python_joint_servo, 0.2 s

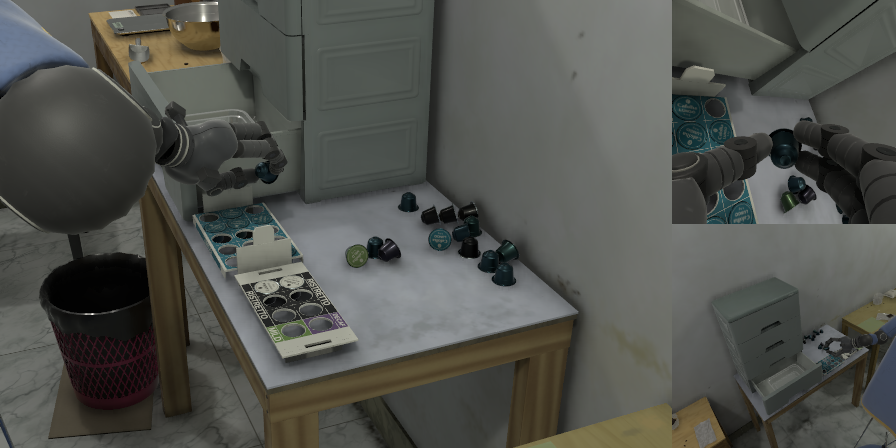R joints 51 62 -104 130 28 -41 95, 641 -148 134, 78 41 -48, 62 -40 67, 18, tips 0 -22 176, 15 18 177, -15 21 179. Torso joints 789. Base. Camera 224 -1342 695, 37 81 -46, 91 -42 0
arm.servo_j([0.898, 1.073, -1.818, 2.271, 0.485, -0.717, 1.651])
arm.gripper.move(0.018)
arm.move_thumb(0.000, -0.022, 0.176)
arm.move_index(0.015, 0.018, 0.177)
arm.move_middle(-0.015, 0.021, 0.179)
torso.move(0.789)
base.move(0.000, 0.000, 0.000)

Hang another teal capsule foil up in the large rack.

arm.servo_j([0.736, 1.034, -1.810, 2.261, 0.789, -0.574, 1.672])
arm.gripper.move(0.004)
arm.move_thumb(0.000, -0.019, 0.175)
arm.move_middle(-0.015, 0.015, 0.177)
